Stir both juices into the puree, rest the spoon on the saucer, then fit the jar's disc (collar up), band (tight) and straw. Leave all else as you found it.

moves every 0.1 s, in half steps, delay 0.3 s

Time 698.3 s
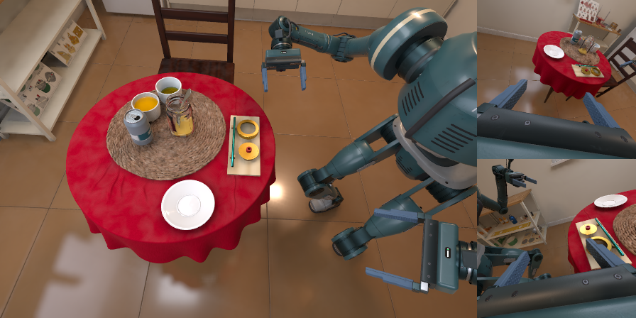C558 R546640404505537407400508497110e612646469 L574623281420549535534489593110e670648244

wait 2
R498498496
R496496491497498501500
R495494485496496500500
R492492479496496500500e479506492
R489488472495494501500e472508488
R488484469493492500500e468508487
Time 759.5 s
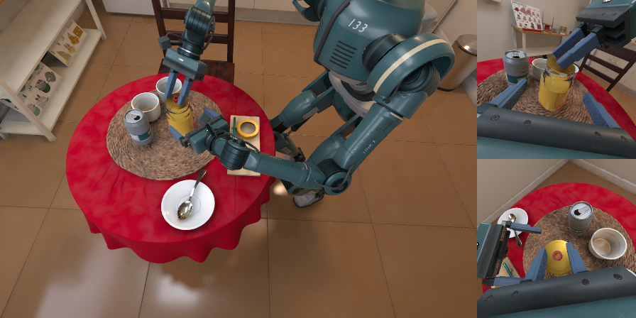C558 R460635383464577447417500556037e495594486 L471645373437528573576500565110e576655334

R522464506503490502500
R539456501507478504500
R571458494514460508500
R598466490518442513500
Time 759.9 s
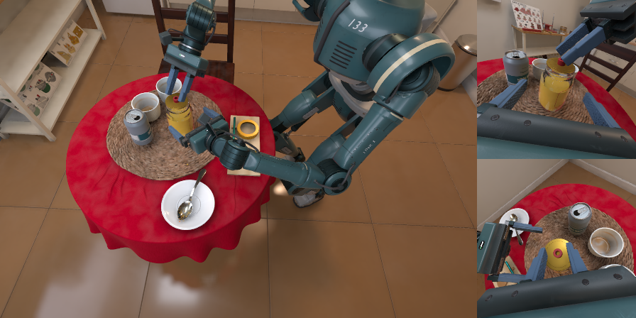C558 R461632385464577447417500556038e495593487 L471645373437528573576500565110e576655334

R612478486521432515500
R613486487523428516540
R608494489523428516540
R599500492523428516540
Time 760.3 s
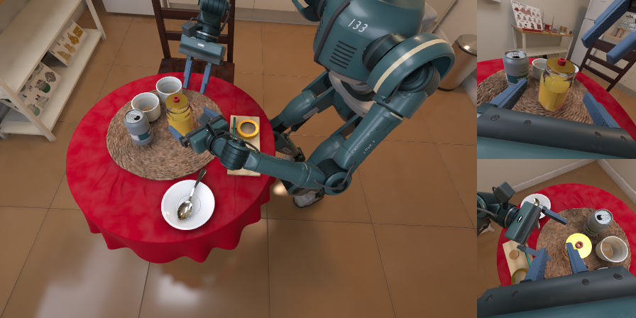C558 R479623383477580445403488523038e496588487 L471645373437528573576500565110e576655334

R589506496521428515540e502482462
R580512500521430515537
R568518504521430515500
R558524505522428514500
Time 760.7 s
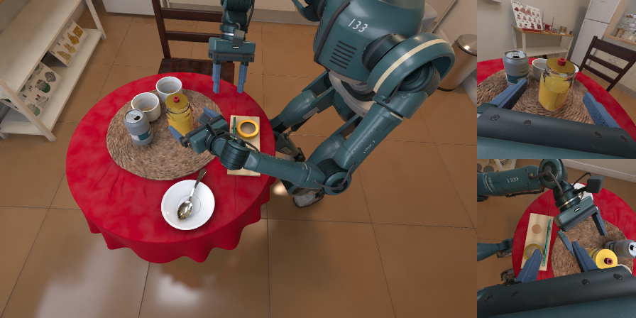C558 R502622380495588453409476466063e496584481 L471645373437528573576500565110e576655334

R544532508522430514500
R533540511523428516500
R519550514521428515500
R508558517521430515500
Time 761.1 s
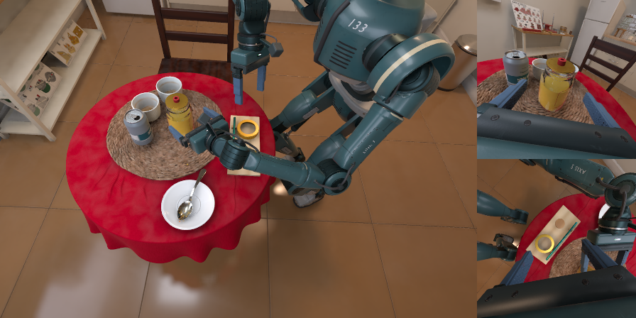C558 R516627381506595469443478421096e496582471 L471645373437528573576500565110e576655334

R497566517519432514500
R486574515518434513500
R485566512514452511500
R490546508509474505500
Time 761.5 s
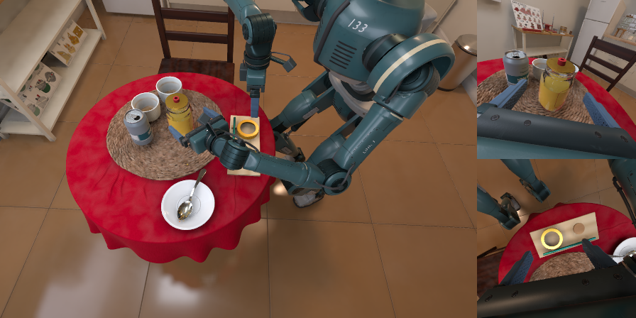C558 R520638384505599489496490401096e497585463 L471645373437528573576500565110e576655334

R495524504503488502500
hold
hold
hold
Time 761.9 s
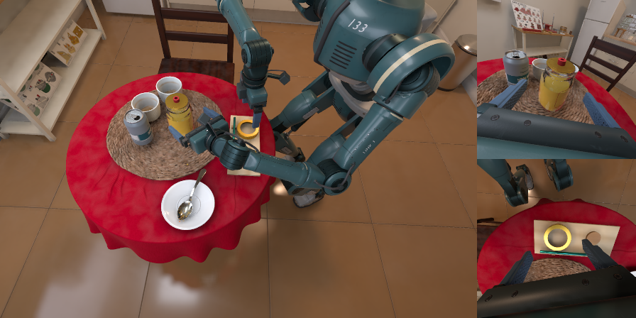C558 R517651386501600500527500404096e497591458 L471645373437528573576500565110e576655334

hold
hold
hold
R501514498500502500496 L493508507
